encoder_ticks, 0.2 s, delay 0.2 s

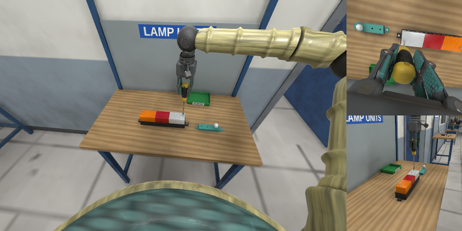R joints 110 29 81 106 -73 -87 85, 675 6 261, 0 -1 -100, 18 98 0, 32. Torso joints 668. Camera 129 8 656, 68 7 -73, 10 -99 0
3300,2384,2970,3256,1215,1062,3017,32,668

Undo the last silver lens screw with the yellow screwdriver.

3331,2381,2931,3257,1236,1093,3398,23,667
